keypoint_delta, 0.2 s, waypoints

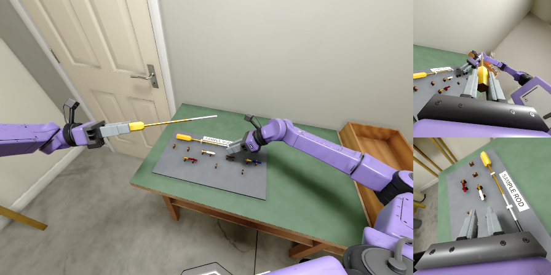R 106 550 450, -72 68 15, 40 22 89, 24. L -240 343 362, 98 0 21, 18 -49 -85, 22. Base. Head -12 47. Camera 638, 0 73 68, 100 0 0

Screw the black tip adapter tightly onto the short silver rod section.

R496513497515517504504499511 L500500500494501529506496472 B500500500
